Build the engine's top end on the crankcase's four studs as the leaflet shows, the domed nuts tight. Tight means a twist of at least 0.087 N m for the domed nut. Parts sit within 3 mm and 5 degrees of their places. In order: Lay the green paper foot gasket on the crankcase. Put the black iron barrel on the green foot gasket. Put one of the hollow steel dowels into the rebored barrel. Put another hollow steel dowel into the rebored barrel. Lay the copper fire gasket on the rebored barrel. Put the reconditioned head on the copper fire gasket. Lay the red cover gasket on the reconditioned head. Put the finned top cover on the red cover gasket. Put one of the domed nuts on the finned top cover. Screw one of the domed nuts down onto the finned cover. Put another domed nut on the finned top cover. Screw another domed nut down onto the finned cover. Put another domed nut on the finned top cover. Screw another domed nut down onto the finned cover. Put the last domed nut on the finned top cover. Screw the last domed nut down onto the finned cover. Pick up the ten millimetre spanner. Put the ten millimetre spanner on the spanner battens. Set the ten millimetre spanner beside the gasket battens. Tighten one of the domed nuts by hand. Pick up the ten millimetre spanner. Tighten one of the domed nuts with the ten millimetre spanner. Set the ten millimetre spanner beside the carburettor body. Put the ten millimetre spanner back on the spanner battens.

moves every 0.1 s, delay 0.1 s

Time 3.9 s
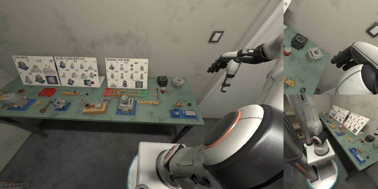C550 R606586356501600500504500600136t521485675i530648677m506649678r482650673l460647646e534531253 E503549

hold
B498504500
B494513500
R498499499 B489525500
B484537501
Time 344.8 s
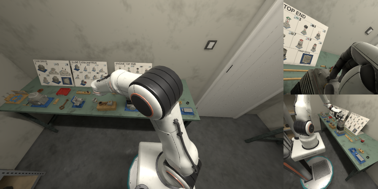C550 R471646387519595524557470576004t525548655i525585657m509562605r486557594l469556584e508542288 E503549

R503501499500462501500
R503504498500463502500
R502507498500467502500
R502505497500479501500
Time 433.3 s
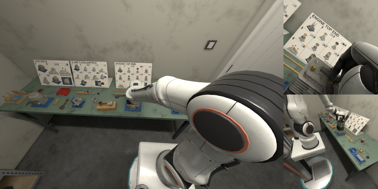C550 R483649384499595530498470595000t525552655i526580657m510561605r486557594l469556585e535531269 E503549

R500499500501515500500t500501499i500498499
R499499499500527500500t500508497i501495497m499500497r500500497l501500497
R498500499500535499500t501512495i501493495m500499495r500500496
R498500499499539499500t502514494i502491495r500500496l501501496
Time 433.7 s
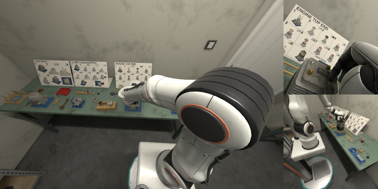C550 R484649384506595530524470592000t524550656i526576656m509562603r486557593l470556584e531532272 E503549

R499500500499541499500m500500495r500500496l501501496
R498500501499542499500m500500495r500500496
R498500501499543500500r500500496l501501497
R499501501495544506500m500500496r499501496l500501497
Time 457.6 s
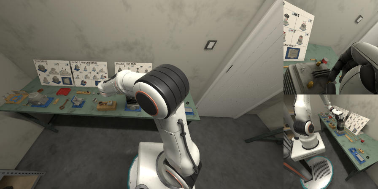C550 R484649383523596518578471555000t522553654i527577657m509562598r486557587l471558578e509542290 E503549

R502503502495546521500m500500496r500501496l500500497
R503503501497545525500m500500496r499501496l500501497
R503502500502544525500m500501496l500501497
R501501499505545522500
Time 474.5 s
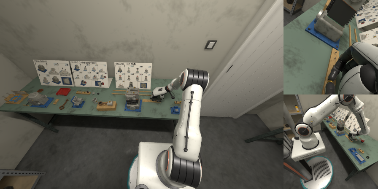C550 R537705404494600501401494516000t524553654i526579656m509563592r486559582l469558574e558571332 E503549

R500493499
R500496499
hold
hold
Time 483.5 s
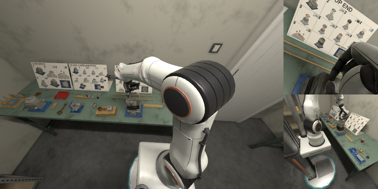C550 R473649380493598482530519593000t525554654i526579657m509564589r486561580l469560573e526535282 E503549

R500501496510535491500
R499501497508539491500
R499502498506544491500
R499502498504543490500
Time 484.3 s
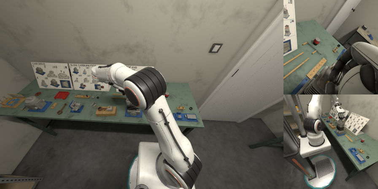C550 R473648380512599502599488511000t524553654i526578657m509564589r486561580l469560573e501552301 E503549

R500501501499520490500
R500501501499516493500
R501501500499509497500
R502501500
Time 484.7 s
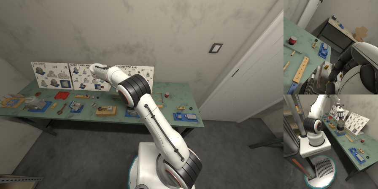C550 R473648379524597496595476480000t524553654i526578657m509564589r486561580l469560573e493566311 E503549

hold
hold
R502499500t502505498i501495497
R502496500t500501500i500499500
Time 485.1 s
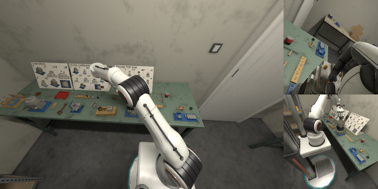C550 R473648379525597495594475478000t524553654i526578657m509564589r486561580l469560573e493567312 E503549

R502494500500499500500t500499500i500501500
R503493499500497501500t500498500i500502500
R503495498500490504500t500497500i499505500m500500501r500500501l500500501
R503497498501483507500t500497500i499505500
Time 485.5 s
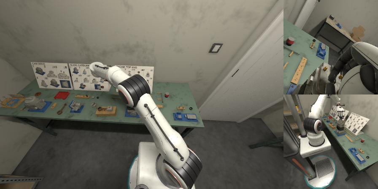C550 R473647380524597495595476482000t523551655i526579657m509564589r486561580l469560573e493566311 E503549

R503499497501480509500t500496500i499506500m500498506r500497504l500500503
R503499498500477510500t501498500m500498510r500498504l501497506
R503498499499470510500i500502500m500498511r500495506l501498504
R503498499498465510500m500500509r500499509l501497507
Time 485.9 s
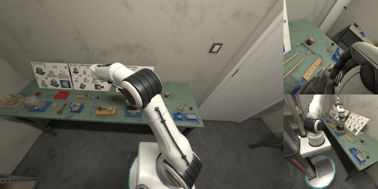C550 R474647380512599501598488514004t524548654i525586657m509562597r486559584l469558577e501553302 E503549

R503497498497462510500m500499505r500499507
R503497500495458510500m500500503l501499505
R503496501494457510500m500500502r500500502
R502497501492460509500r500500502l501500502
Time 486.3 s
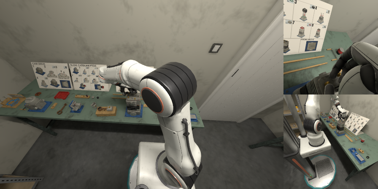C550 R474647380498600496573504568004t524548655i525586657m509561604r486557592l470556583e515539288 E503549

R502497501491466507500
R502498502491468506500
R501498503494468505500
R501497502498467503500
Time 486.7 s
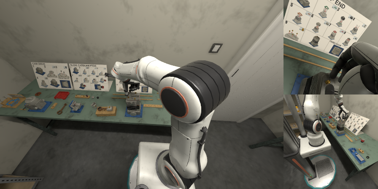C550 R473647380496598480529520594004t524548655i525586657m509561605r486557594l470556585e525535283 E503549

R501497501500466501500
R501498500500467501500
R500498501500469501500
R500498501501471502500
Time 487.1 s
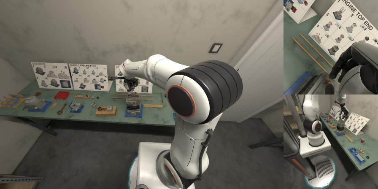C550 R473646381506598479481522596004t524548655i525586657m509561605r486557594l470556585e528534282 E503549

R500499501500471502500
R501499500500471501500
R500498500500471501500
R500499499500470501500
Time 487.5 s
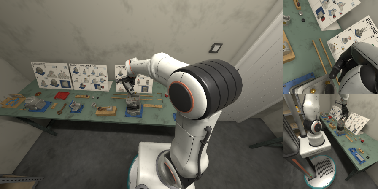C550 R473646381514598483442522578004t524548655i525586657m509561605r486557594l470556585e529535284 E503549

R500499499499470501500
R500499499499469501500
R500499499499468501500
R500499499499465501500
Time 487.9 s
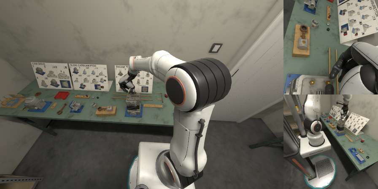C550 R473646381520598492413522544004t524548655i525586657m509561605r486557594l470556585e529536288 E503549

R499499498498462501500
R499499498498460502500
R501499498498460504500
R502499498497461507500
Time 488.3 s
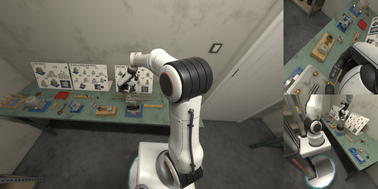C550 R472646382521598504403521489004t524548655i525586657m509561605r486557594l470556585e527540297 E503549

R502501498495461509500
R502506499492462511500
R502509500490465512500
R501506500492479508500
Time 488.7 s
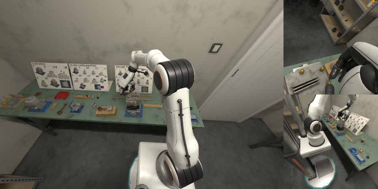C550 R472648381503600505423506436004t524548655i525586657m509561605r486557594l470556585e524548309 E503549

R501502500496493502500
hold
hold
hold
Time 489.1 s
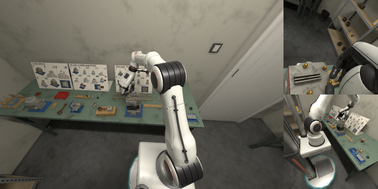C550 R472649381499600500432499427004t524548655i525586657m509561605r486557594l470556585e523554316 E503549

hold
R501500498t500505500i500495500
R501501498
Ri500495500
Rt500498500i501495500
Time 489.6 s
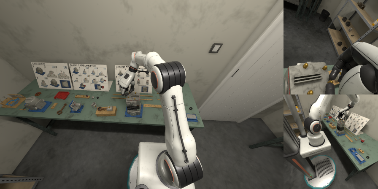C550 R472649381499600499432499427000t524552655i526582657m509561605r486557594l470556585e523554316 E503549

Ri501495500
R500499499501503499500i500498500
R500499499505516494500t500504499i500497498m500500499r500500499l500500499
R501498499508529490500t501508497i501494496m500500496r500500496l500500496
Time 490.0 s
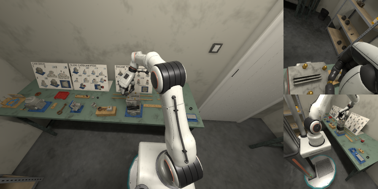C550 R472650381501600501428501430000t524550655i526579657m509561605r486557594l470556585e523553316 E503549

R501497499508536489500t501511495i502491494m500499495l501500496
R500497499506538490500m500500495r500500496l501501496
R501497500504538492500t502510496i502489495m500500495r500500496l501501496
R502497500503540496500i502489494m500500495r500500496
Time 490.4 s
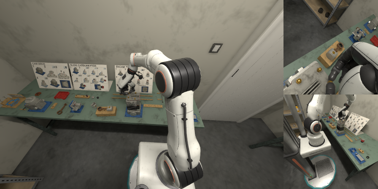C550 R472649382520598503405520478000t524553653i526579657m509561599r486557589l470556580e525544303 E503549

R503498500502541500500m500500496r500501496l500501497
R502497499502540501500m500500496r499501496l500501497
R502498499502536500500m500500496r499501496l500501497
R502498499502534500500
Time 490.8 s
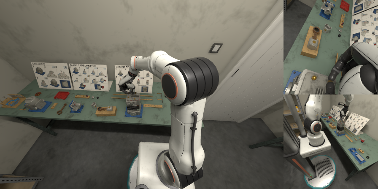C550 R473649381520597491409522535000t525553654i526578657m510561594r486558584l470558576e528539294 E503549

R502498499502532500500m500501497r500501497l500501497
R502498499502530500500
R502498499501529499500
R502498499501528499500m500502498r499502499l500501499
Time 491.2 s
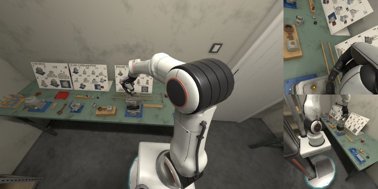C550 R473649381514598483436522573000t525554653i526578657m510562590r486558581l469559573e529536287 E503549

R502497499501527499500t501509496i502490494
R502497498501528499500
R502498498501529499500t501509496r500502499
R502498498501529499500i502489494
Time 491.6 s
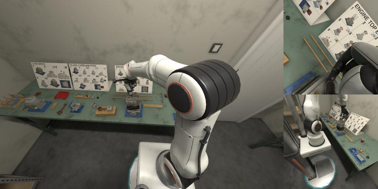C550 R473649381506598479472522593000t525555654i526577657m510564589r485560580l469560572e529535283 E503549

R502498498501529499500
R502498498502532499500
R503498498503533498500
R502498497504534497500
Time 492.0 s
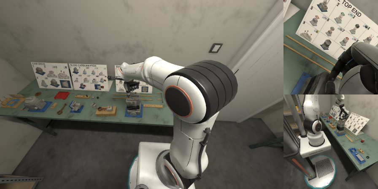C550 R473649380495598480517520596000t525555654i526577657m510564589r485562579l469560572e527535282 E503549

R501499497507535495500
R501499497510535492500
R500500497510536491500
R500500497508540491500
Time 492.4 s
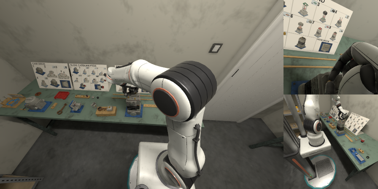C550 R473649380495600495565507576000t525554654i526578658m510564589r485562579l469560572e521536284 E503549

R499501497505543491500
R499502499502541490500
R499502500501537490500
R499501500500534490500
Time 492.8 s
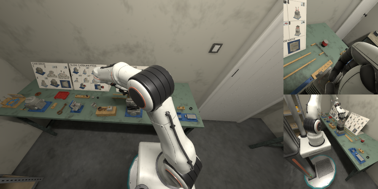C550 R473649380507600503597492524000t524553655i526577657m510564589r485562579l469560572e507546295 E503549

R500501500499527490500
R500501501498521490500
R501501501498519491500
R501501500499513494500
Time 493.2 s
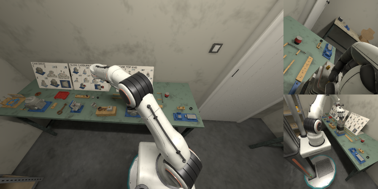C550 R473648380522597497596478486000t524553655i526577657m510564589r485562579l469560572e495561308 E503549

hold
hold
R502499500t502510496i502491495
R502496500t501504498i501496498
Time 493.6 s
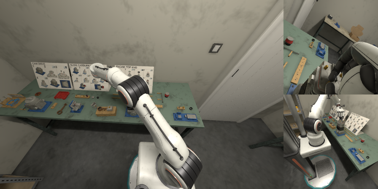C550 R473648380525597495594474478000t524553655i526577657m510564589r485562579l469560572e493567312 E503549

R502494499499499501500t500499500i500501500
R503493499500497502500
R504495499500490504500t500498500i499503500
R503498498500482507500t500497500i499504500m500500501r500500501l500500501
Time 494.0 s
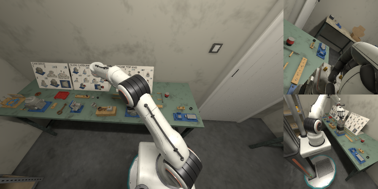C550 R474647380524597496595476482000t524551655i526578657m510564589r485562579l469560572e493566311 E503549

R502499497500479509500t500495500i499507500m500499503r500499502l500499502
R502499498500477510500t500495500m500499508r500500505
R502498499499471510500t501498500m499499508r500498506l501498504
R503498498498465510500t501501499i500501499m499500509r500496509l501497508
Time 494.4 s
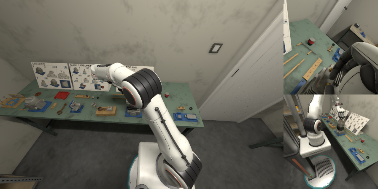C550 R474647380512599501598488515006t524546655i525585657m510563594r486561583l469559574e501553302 E503549

R503497498497462510500t500502500m500500504r501497507l500499506
R503497499495458510500t500501500m500500503r501498506l500500502
R503497500493457510500m500500503r500500503l501500502
R502497501492460509500r499500503l501500502
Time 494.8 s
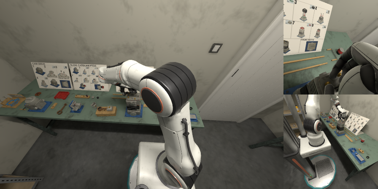C550 R473647380498600496573504568005t524548655i525586657m509563600r487557592l469557580e515539288 E503549

R502497502492465507500m500500503
R501498502491468506500m500500503r500500501l500500502
R502498502493468505500
R501497502497466503500m500500502
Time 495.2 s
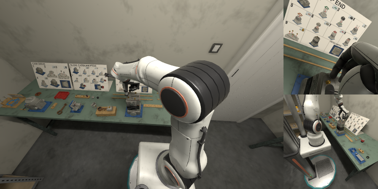C550 R473647380495598480529520594005t524548655i525586657m509562604r486557594l469557583e525535283 E503549

R501497501500466501500l501499501
R501498500501467501500
R501499500500470501500
R501498501500471501500
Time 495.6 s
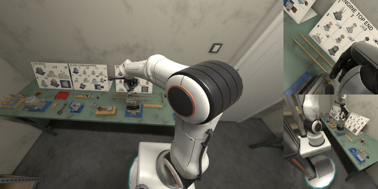C550 R473646381505598479480522596005t524548655i525586657m509562605r486557594l470556584e528534282 E503549

R500498501500471502500
R500498500500471502500
R500499500500471501500
R500500499500471501500
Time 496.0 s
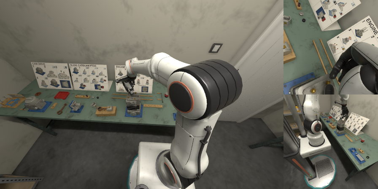C550 R473646381514598483442522578005t524548655i525586657m509562605r486557594l470556584e529535284 E503549

R500499499499469501500
R500499499499469501500
R500499499499468501500
R500499499499465501500
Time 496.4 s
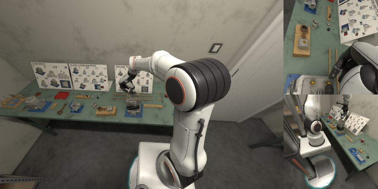C550 R473646381521597491413522544005t524548655i525586657m509562605r486557594l470556584e529536289 E503549

R499499499499461501500
R499500498499460502500
R501499498498461505500
R502499499497461507500
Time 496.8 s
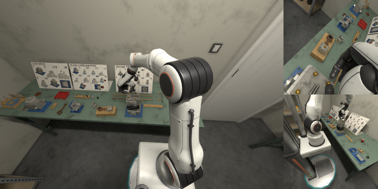C550 R472646381521598504403521489005t524548655i525586657m509562605r486557594l470556584e527540297 E503549

R502501499495461509500
R502506499492461511500
R502508500490465512500
R501506500492478508500
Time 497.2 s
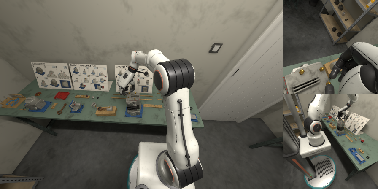C550 R472648381503600505423506436005t524548655i525586657m509562605r486557594l470556584e524547309 E503549

hold
R501500499
hold
Rt500503500i500497500
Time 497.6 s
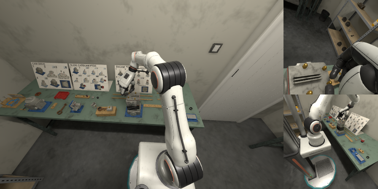C550 R471649381499600500432499427005t524548655i525586657m509562605r486557594l470556584e523554316 E503549

R501500499t500505500i500495500
R501501499
Rt500504500i501495500
Rt500498500i501495500
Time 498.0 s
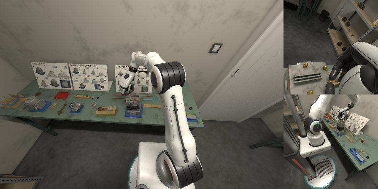C550 R472650381499600499432499427000t524552655i526582657m509562605r486557594l470556584e523554316 E503549

Ri501495500
R501499498501503499500t500501499i500498499
R501499499505516494500t501507497i501495496m500500497r500500496l500500498
R501498499508529489500t501511495i501492494m500500495l501500496
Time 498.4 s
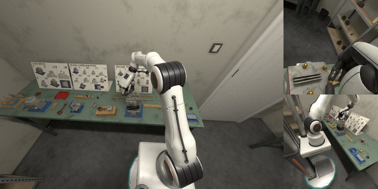C550 R472650381501600500428501430000t524551655i526579657m509562605r486557594l470556584e523553316 E503549

R501497499508536489500i501491495r500500496
R501497499506538490500t502510496i502490495m500500495r500500496l501501496
R501497499504539492500m500500496r500500496l501501496
R502498499503540496500m500500496r500500496
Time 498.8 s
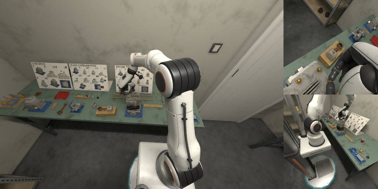C550 R472649382520598503405520477000t524553654i526579657m509562599r486557588l470556579e525544304 E503549

R503498499502541499500m500500496r500501496l500501497
R503499499502539501500t501508496m500500496r500501496l500501497
R503499499502536501500m500500496r499501496l500501497
R502499498502535500500i502489494m500500496r499501497l500501497
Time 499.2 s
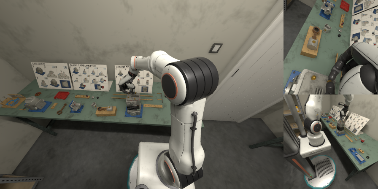C550 R473649382520598491409522535000t525554654i526580657m509562594r486558583l470558575e528539294 E503549

R502499498501533499500
R502499498501530499500t501508497m500501497r500502498l500501498
R502499498501528499500
R502499498501528499500
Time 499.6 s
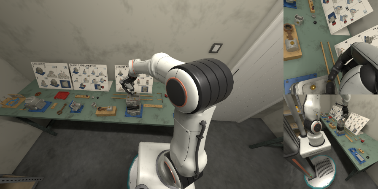C550 R473649381514598483436522573000t524554654i527579657m509563590r486559580l469559572e529536287 E503549

R502499498501528499500m500501500r499502499
R502499497501528499500
R502499497501528499500
R502499497501529499500
